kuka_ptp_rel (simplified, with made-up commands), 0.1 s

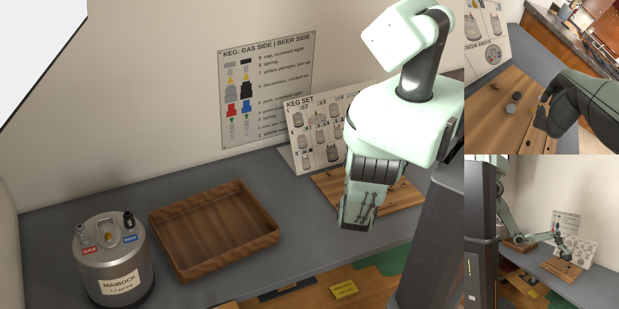R joints 63 21 82 -30 -81 53, 280 -582 857, 0 1 -100, -46 -89 -1, 3, tips 23 40 129, 24 73 131, 8 53 89, -13 49 79. Torso joints 699. Base. Camera -234 819 2115, 51 -58 -64, -76 -64 -3

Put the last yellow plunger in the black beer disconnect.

PTP_REL {A1 0.78, A2 0.10, A3 -1.71, A4 0.08, A5 1.69, A6 0.49}
GRIP(2.8)
